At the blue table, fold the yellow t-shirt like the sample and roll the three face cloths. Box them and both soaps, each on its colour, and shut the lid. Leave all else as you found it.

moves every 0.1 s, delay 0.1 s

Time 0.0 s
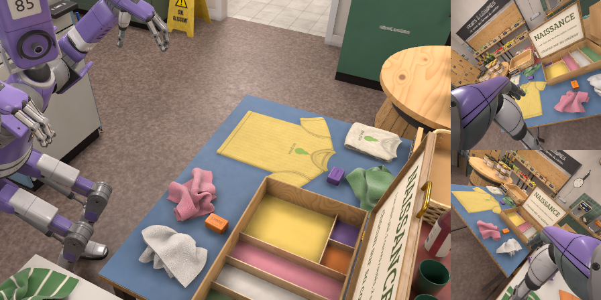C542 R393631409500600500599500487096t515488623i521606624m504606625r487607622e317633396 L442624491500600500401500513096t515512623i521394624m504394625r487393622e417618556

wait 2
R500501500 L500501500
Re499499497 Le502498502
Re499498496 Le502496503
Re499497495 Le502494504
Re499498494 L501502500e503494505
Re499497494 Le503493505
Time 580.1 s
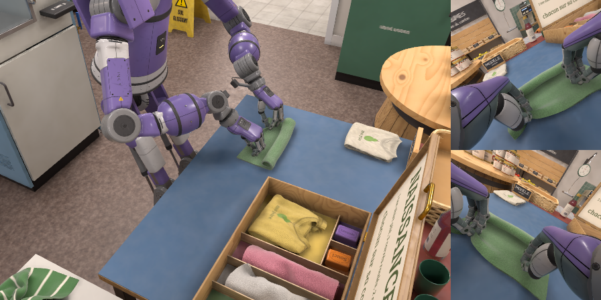C542 R520722503515598510593489464000t515549620i521556624m504554622r488555621e425672466 L535721533501598481415511551000t517456622i522443625m504443623r488446621e506669630

Rt505524484i496481491r500500501
Rt498475513i497511506m500506505 Li499526487m500509496r499500501
R501501500t500477514i499509506m500503505r499498501 L501502500i499527487r499500500
Rt501479513i500506504m500501503 Lt505467479
Ri500500502m500499502r500497501 Lt505466479m501509496
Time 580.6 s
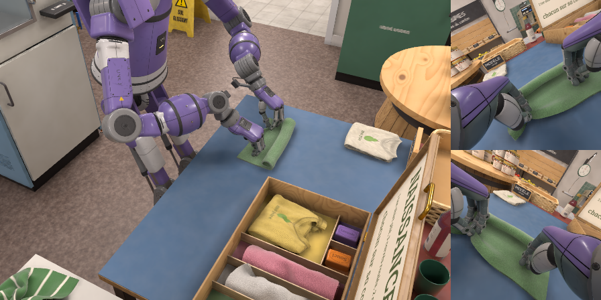C542 R521721502515598510593489464000t514565614i522551624m503550624r487551621e426672466 L535721532501598481415511551000t517456622i521443625m504444623r487448621e507669630

Rt501482511i499498501m501497502r500495500 Lr500500501
R499500500t501473510i500505500m500507501r500507500
R498496500i499505500m500509501r500510500 Li498527487m501510496
R499493500t501475508i499501499r501509500
R499492500t501471510i500507501m500510502r500505500 Lt504465479
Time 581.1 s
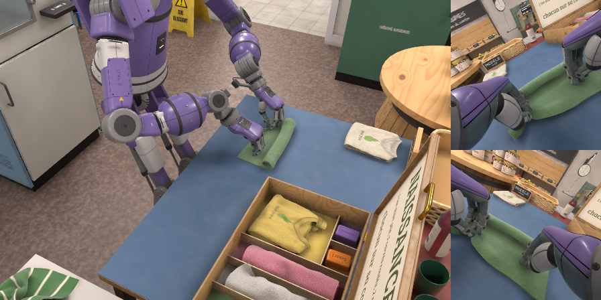C542 R520720502515598510593490464000t514563614i522552625m503552624r487557622e426671466 L535721532501598481415511551000t517457622i522444626m504444624r487449621e507669630

R498495501i499507501m501507502r500501500 Li497527486r500501500
R497497501t501469511i500511502m500510502r500503500 Lt504464478i497528486m500510495
R497498501t501471511i500510502m500508502r500501500 Lr501506497
R497499502t500466511i501516502m500512502r500505500
R496500502t500469512i501513502m500509503r500501500 Lm501510495
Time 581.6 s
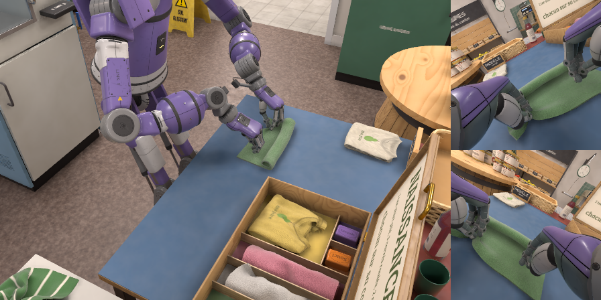C542 R519718503515598510593489464000t514561613i522550622m503554623r488562622e425671465 L536721532501598481415511551000t517455622i521443626m503446624r488454619e507669630

R496500502t499463512i502519502m500513502r500506500
R495500502t499469511i503514503m500507502r500501500
R495500503t499463510i502520504m500512502r500506500 Lt504465478
R495500502t500479503i499511502m501509501r500506500e499498497
Rt501491500r500505500e500497497 Li497530485
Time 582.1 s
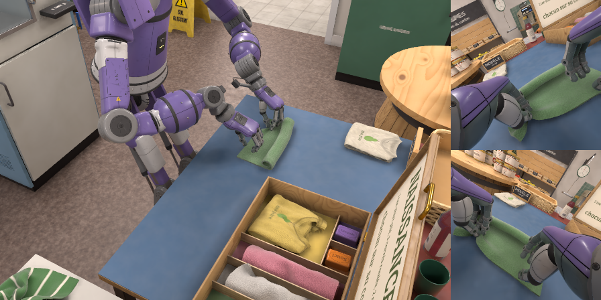C542 R517718504515598511593489464026t513527625i524568624m503567625r488568622e423671466 L535721532501598481415511551000t517455622i521443626m503446623r488455619e507669630

Rt501497500
Ri499500500
Rt501500500
Rt501501500
hold
R500504500500500499500i499499500
R499509499500500498500
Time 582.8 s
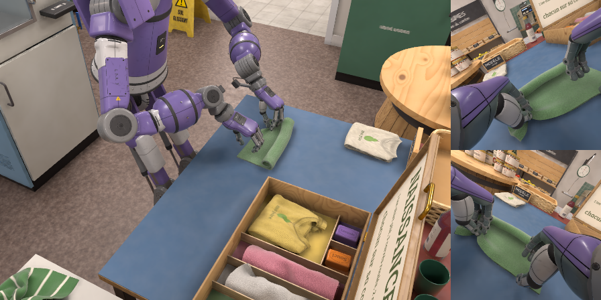C542 R516718504516598510593489464034t514522624i522572625m504571625r488571622e423670465 L536721532501598481415511551000t517455622i522443627m503446623r488455619e507669630

R499511499
R499509499499500499500t501501500i500499500m500499500r500499500
Rt501504499r500496500
R500504500t501513497i500495499m500496499r500495500
Rt503525493i500488497m500493498
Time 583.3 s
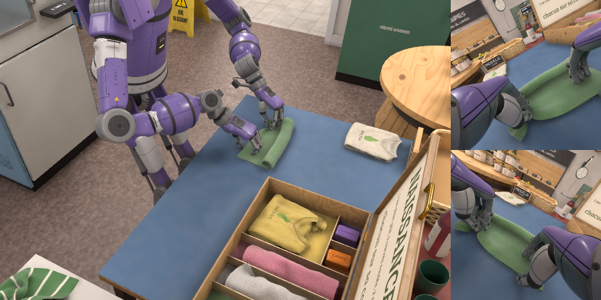C542 R516721504517598510592487464031t515524624i521570625m504570625r488569622e422671466 L535721532501598481415511551000t517455622i522443627m503446623r488455619e507669630

Rt504535486i499481494m500489496r500498500
R500502500t504530486i499482494m500488496r500497500
Rt502518491r500496500 Lt504465478
R501501500t502515493i500487497m500493499r500496500
Rt501513495i500488497r500496500
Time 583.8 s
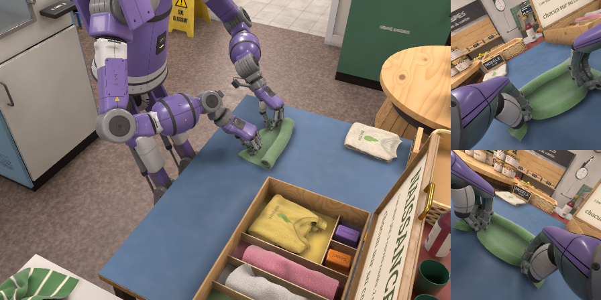C542 R516722504518598510592487464001t517546619i520561623m504562623r488563621e422671466 L536721532501598481415511551000t517455622i522443627m503446623r488455619e507669630

R501502499t501512496r500496500
R501502499t500509497i500490497m500494499r500496500
R501502499500500500500t500507498i500491498
R502502499t500508497i500490497r500498500
Rt500512495i499488496m501494498r500498500
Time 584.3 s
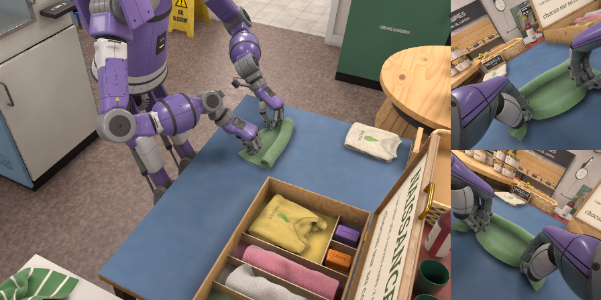C542 R517721503518598509592486464001t517544621i521560625m504560624r488558621e422671466 L535721532501598481415511551000t517455622i522443627m503446623r488455619e507669630

R502503499t501514494i499487496m501493498
R502503499t502523487i499481492m501491496
R503503499500500500500t503527484i499479490m501489495r500499500
R503503498t503530482i499478490m500488495
R503503498t504530482i500477490m500488495
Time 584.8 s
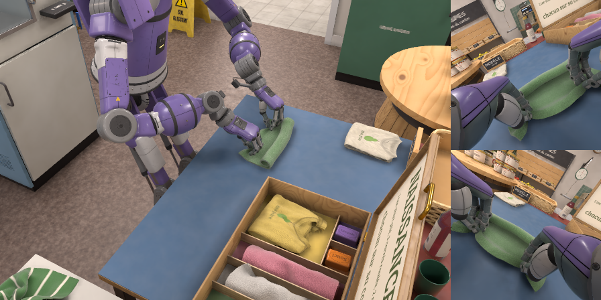C542 R518721503518598509592486464000t516545621i518559625m504559624r488555621e423671466 L535721532501598481415511551000t517455622i522443627m503446623r488455619e507669630

R503503498t505530482r500500501
R503503498t505531481i502476489m501488494r500499501
Ri499475489m501487495
hold
Rt504531481
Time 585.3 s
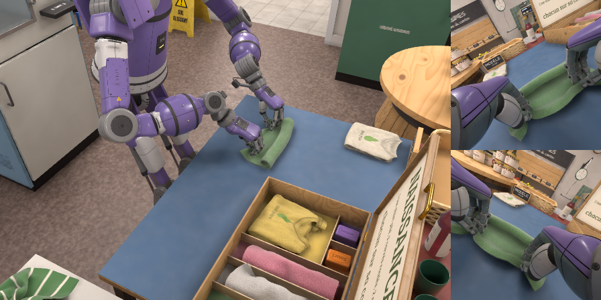C542 R519721503519598509592486464000t517545621i521560625m503557625r488552621e423671466 L535721532501598481415511551000t517455622i522443627m503446623r488455619e507669630

Rt503532480i499474488m502487494r499500501
hold
R500501499501500501500i499474488 L501500500501500501500
R501499500501500503500r500501500 L501498500501500502500
R502496499502500504500 L501495500502500503500
R504493499502500505500t504533480 L501493500502500503500
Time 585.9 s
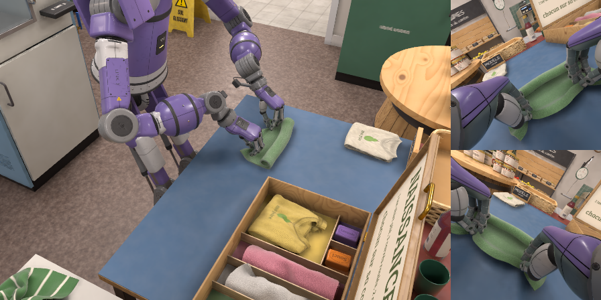C542 R519721502517598510593488464000t517545621i520559625m504557625r487551621e424671466 L535721532500598482415509551000t517455622i522443627m503446623r488455619e507669629

R505491498502500506500t502528485i500478490m501489495 L502491499502500504500
R505491499502500506500t501521490i500482493m501492496 L502491499502500504500
R504491498503500506500t501514494i502486495m500494497r500499500 L502491499503500505500
R505491498503500507500t500513495m500494498 L502492499504500505500
R506492497503500508500i500486495 L504492497504500506500
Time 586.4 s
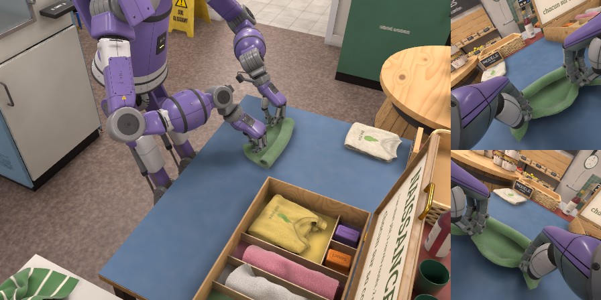C542 R521717502507599514593498464000t519545622i520560626m504555624r488552621e430669464 L536717532493599486414501551000t518455622i522443627m503447623r488455619e511667628

R507492497503500508500 L506492497504500507500
R507492497503500508500 L507492496505500508500
R507493497503500508500 L507492496505500508500
R507493496504500508500t498514494 L508494495505500508500
R508494495504500508500 L509495496505500507500
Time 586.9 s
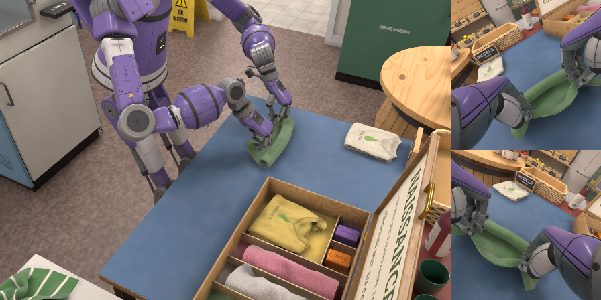C542 R524713501493598519592513464000t519544622i520560626m504553624r488551621e438666463 L538713531481598493415487551000t518455622i522443627m503447623r488455619e516664622

R509496495503500508500e519492498 L509496496505500507500
R509497496503500509500 L509496495505500508500e512492486
R509497496503500509500 L509497495504500508500
R509497495503500508500 L509497495504500507500
R510498495503500508500 L509498495505500507500
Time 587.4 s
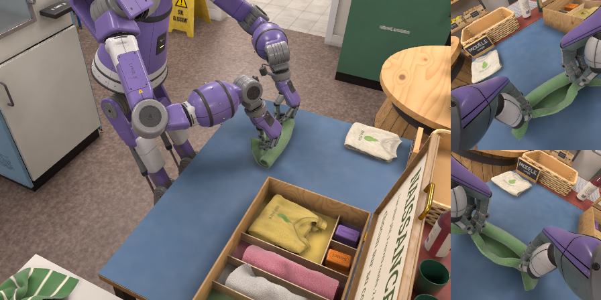C542 R528710499479595525589529465000t519544623i520559626m504553624r488551621e447663463 L542710529467595501418471549000t518455622i522443627m503447623r488455619e522660615

R510499495503500508500 L510498495505500507500
R510499495503500507500 L510499495504500507500
R509501495503500506500 L509501496504500506500
R509501496503500505500i500486495 L509502495503500505500
R509503496502500505500 L509502495503500505500
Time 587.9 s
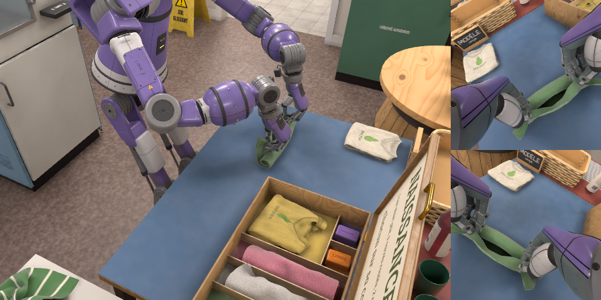C542 R533710496465589530584544468000t519544623i520559626m504553624r488551621e457660466 L547710527455589509423456546000t518454622i522442627m503447623r488455619e526658605

R509503496502500505500 L509504496503500505500
R508504495502500505500 L509504495503500504500
R507503496502500505500 L507504496503500503500
R505503497 L505503497502500503500
R503502499500500501500
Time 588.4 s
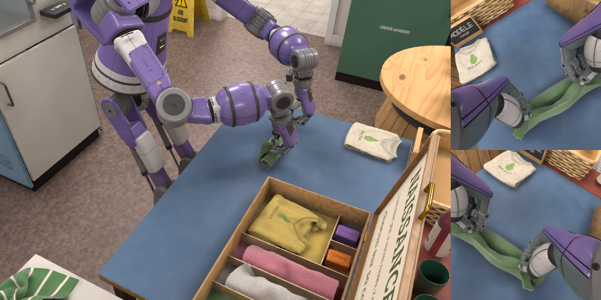C542 R536711494458584533580552469000t519544623i521559626m504553624r488551621e463658469 L551711525449585513426449544000t518454622i522442627m503447623r488455619e527656599

hold
hold
hold
R501500499500500501500 L501500500
R502501499501500502500 L503501499501500501500
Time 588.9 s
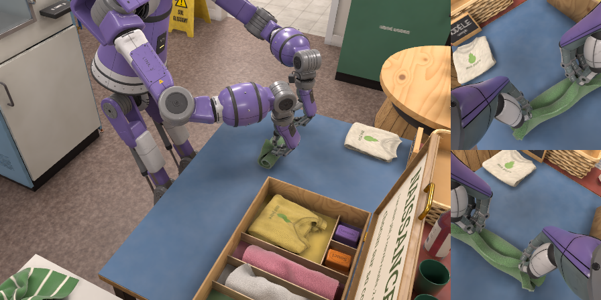C542 R537712494457584533579553469000t519544623i521559626m504553624r488551621e464657470 L552712525447584514427447544000t518454622i522442627m503447623r488455619e527656597

R504501498501500502500 L504501498501500502500
R504501498501500502500 L504501498501500502500
R504501497501500502500 L504500498501500502500
R504501497501500502500 L504500499501500502500
R503501497 L504501499
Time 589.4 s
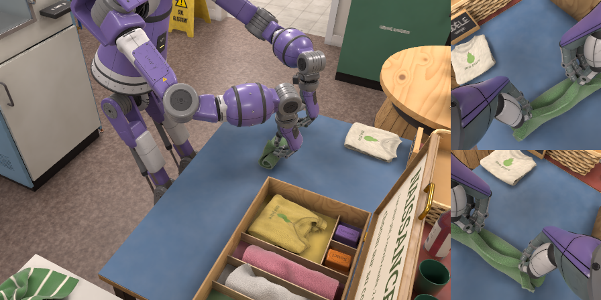C542 R539712493454582535577556470000t519544623i521559626m504552624r488551621e467656471 L553712524445582515429444543000t518454622i522442627m503447623r488455619e527655594

R503500498500500501500 L504501499501500501500
hold
hold
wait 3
R499500500
hold
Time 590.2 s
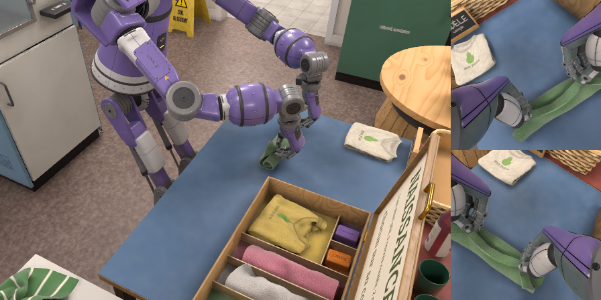C542 R540712492453581535576557470000t519544623i521559626m504552624r488551621e469655472 L555712524444581516430443542000t518454622i522442627m503447623r488455619e528654592

hold
hold
R501501500500500498500t498513495i499487496 L501501499499500498500t503469481i497528486m502507496r500499501
R502501500499500496500t497504498i499492498m500501500r500503500 L502501499498500496500t500484492i498518492m501503499r499494502
R502501499498500495500t496494501i500498499m500506501r500507500 L502501499497500495500t498505501i499503498m501496502r499490502
R502501499498500495500t496492501i500499499 L501501499497500495500t497510502i499501498m500496502r499489502
